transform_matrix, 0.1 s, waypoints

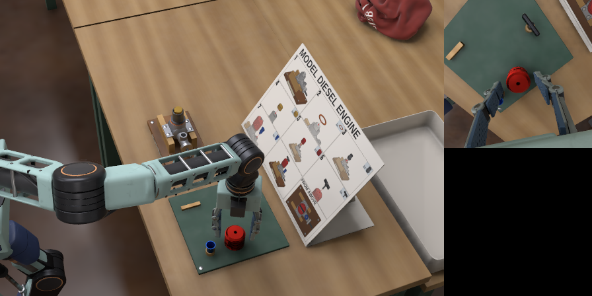R 613 -107 64, 1 0 -100, 97 -26 1, 68. Base. Camera 366 -933 1382, 15 63 -76, 98 -18 5
matrix: 0.261 0.965 0.007 0.613 0.965 -0.261 -0.001 -0.107 0.001 0.007 -1.000 0.064; gripper: 0.068
base: 0.000 0.000 0.000

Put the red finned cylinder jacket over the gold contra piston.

matrix: 0.262 0.965 -0.005 0.612 0.965 -0.262 -0.001 -0.107 -0.002 -0.004 -1.000 0.055
base: 0.000 -0.001 0.000
